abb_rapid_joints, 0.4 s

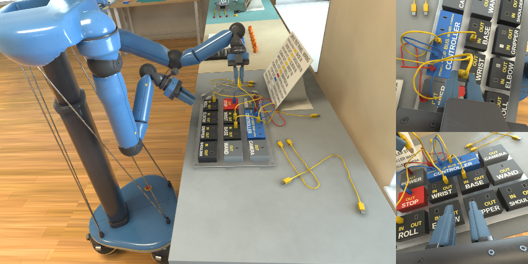R joints -50 -6 146 -56 -111 -136, 384 -118 178, 70 -37 -61, -48 -88 -2, 25. L joints -20 55 62 33 -113 -76, 623 -101 205, -17 -47 -87, -94 34 0, 15. Torso joints 617. Base. Camera 135 -1173 807, 19 78 -60, 95 -30 -9
T_ROB_R: MoveAbsJ [-50.3,-6.1,145.8,-55.8,-111.0,-135.6], vmax, fine, tool0;
T_ROB_R: g_MoveTo 24.6;
T_ROB_L: MoveAbsJ [-20.1,55.4,61.9,32.7,-113.2,-75.6], vmax, fine, tool0;
T_ROB_L: g_MoveTo 14.8;
Set_torso [616.9];
Set_base [0.0,0.0,0.0];

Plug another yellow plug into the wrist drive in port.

T_ROB_R: MoveAbsJ [-49.6,-6.2,145.8,-55.2,-110.7,-135.6], vmax, fine, tool0;
T_ROB_L: MoveAbsJ [-20.2,55.8,60.9,32.5,-112.8,-75.8], vmax, fine, tool0;
T_ROB_L: g_MoveTo 0.0;
Set_base [-21.2,24.9,-1.6];
